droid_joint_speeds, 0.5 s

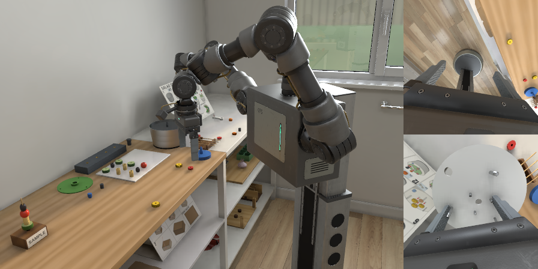R joints 3 119 -52 61 -59 47 48, 171 -847 173, -1 0 -100, -21 98 0, 96. L joints 154 -2 -138 105 -26 52 -162, 454 55 301, 0 0 -100, 0 -100 0, 110. Torso joints 726. Base. Camera 770 1078 743, -31 -88 -34, -94 35 -4

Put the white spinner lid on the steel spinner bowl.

[-0.57, 0.05, 0.76, 0.10, -0.02, -0.09, 0.40, 0.21, 0.00, 0.00, 0.00, 0.00, 0.00, 0.00, 0.00, 0.00, 0.000, 0.000, 0.000, 0.000]
